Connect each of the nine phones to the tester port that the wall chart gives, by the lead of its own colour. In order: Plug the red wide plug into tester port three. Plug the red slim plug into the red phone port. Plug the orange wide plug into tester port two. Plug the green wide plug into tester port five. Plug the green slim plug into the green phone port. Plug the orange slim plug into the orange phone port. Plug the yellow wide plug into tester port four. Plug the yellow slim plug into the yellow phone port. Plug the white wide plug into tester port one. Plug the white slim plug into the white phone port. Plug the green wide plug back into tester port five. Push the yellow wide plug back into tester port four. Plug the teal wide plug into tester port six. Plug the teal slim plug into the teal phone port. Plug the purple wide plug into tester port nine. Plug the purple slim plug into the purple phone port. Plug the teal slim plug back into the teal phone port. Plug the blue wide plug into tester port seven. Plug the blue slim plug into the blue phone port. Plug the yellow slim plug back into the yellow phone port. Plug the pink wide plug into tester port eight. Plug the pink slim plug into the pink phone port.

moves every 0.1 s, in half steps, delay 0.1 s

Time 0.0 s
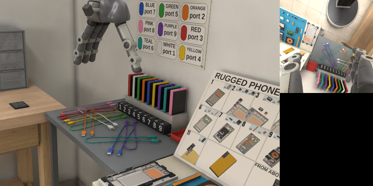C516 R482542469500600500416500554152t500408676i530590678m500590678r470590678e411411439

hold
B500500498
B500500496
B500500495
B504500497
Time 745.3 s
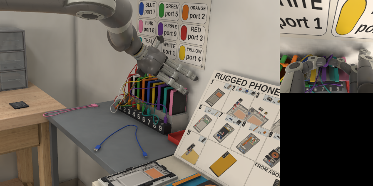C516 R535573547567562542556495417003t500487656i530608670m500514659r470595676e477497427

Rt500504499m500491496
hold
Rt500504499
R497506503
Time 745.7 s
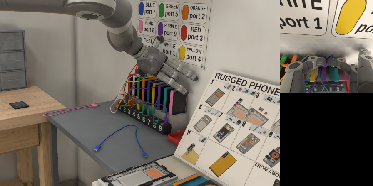C516 R535573547567562542556495417004t500487657i530608670m500514659r470595676e477497426

R496506502
R496506502
R495506503
R493508502
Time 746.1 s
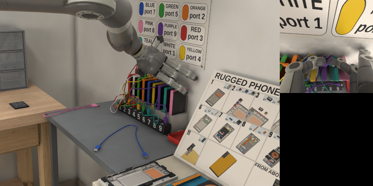C516 R534573547567562542556495417004t500486657i530608670m500514660r470595676e477497426

R492508503m500492497
R490508502t500503499
hold
hold
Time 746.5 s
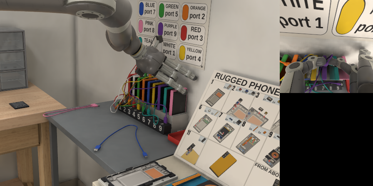C516 R534573547567561541556495417004t500487657i530608670m500514660r470595676e477497426

Rm500492497
Rm500493497
hold
Rt500502499
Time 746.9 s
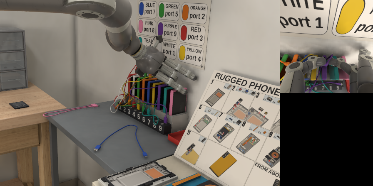C516 R534573547567561541556495417004t500487657i530608670m500515660r470595676e477497426

hold
hold
hold
hold
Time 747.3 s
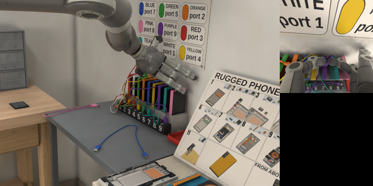C516 R534573547567561542556495417004t500487657i530608670m500515660r470595676e477497426

hold
hold
hold
hold
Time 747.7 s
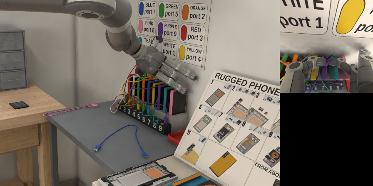C516 R534573547567561542556495417004t500487657i530608670m500515660r470595676e477497426

hold
hold
R493508505
R492508506
hold
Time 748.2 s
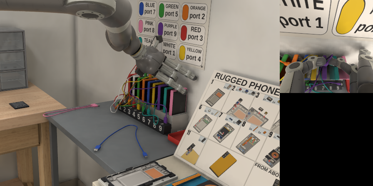C516 R534573547567561541556495417004t500487657i530608670m500515660r470595676e477497426

R490508505
R489508506
hold
R491508508t500503499m500492497
